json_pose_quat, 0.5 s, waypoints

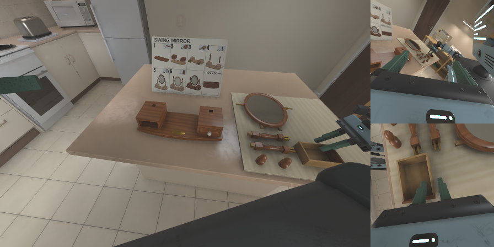R 312 -590 44, 22 52 -82, 92 -39 0, 28. L 347 152 375, 14 -99 -7, -92 -16 37, 110. Base. Camera 174 -20 450, 67 -17 -72, -25 -97 0
{"right": {"position": [0.312, -0.590, 0.044], "rotation": [0.164, -0.796, -0.527, -0.249], "gripper": 0.028}, "left": {"position": [0.347, 0.152, 0.375], "rotation": [0.535, 0.633, -0.367, 0.423], "gripper": 0.110}, "base": [0.000, 0.000, 0.000]}

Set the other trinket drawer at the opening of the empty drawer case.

{"right": {"position": [0.313, -0.588, 0.034]}, "left": {"rotation": [0.535, 0.633, -0.366, 0.423]}}
